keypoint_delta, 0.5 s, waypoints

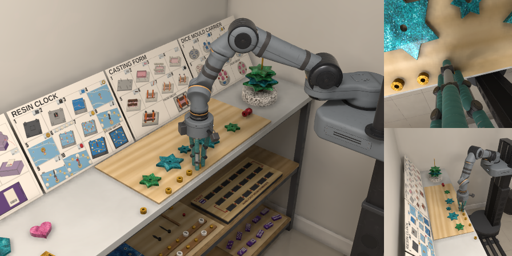R 30 1050 1472, 0 100 0, 17 0 98, 20. Base. Camera 1075, 0 52 85, 100 -1 0

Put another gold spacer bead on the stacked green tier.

R562403618500500506498500496 B500500500
